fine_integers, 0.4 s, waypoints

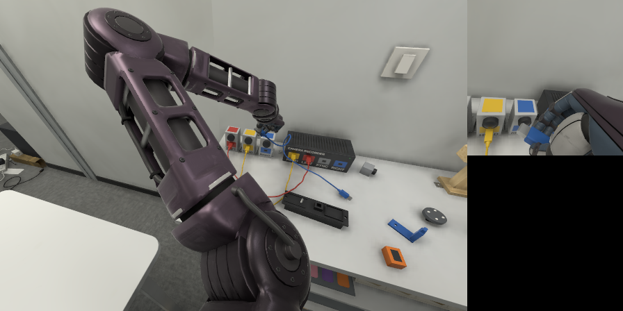R 111 -597 192, 26 -19 -95, -58 -81 0, 11, tips 12 25 104, 19 49 105, 6 49 105, -8 36 47, -18 35 42. Base. Head -75 41. Camera 72 -84 527, 19 -73 -66, -97 -26 0
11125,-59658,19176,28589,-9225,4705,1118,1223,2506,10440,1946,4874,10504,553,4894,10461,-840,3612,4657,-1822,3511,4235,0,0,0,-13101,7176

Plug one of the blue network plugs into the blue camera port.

9611,-61224,10305,23736,-15564,5501,0,1305,3992,9957,1820,4151,10184,494,4182,10125,-849,3631,4629,-1759,3415,4313,-27,24,-5,-13024,7173
